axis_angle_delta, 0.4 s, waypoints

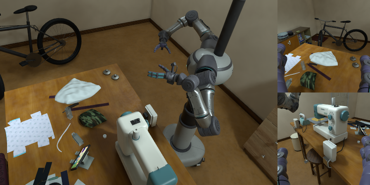R 299 -87 320, -20 98 -7, 98 20 3, 83, tips 0 -50 96, 8 49 97, -8 49 97. L 255 299 474, 96 -26 -7, -26 -95 -16, 83, tips 0 50 96, 8 -49 97, -8 -49 97. Camera 123 1013 1060, 19 -67 -72, -95 -32 5

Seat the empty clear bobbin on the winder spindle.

right position: 0.0 0.0 -8.2
left position: 0.1 0.0 -8.2
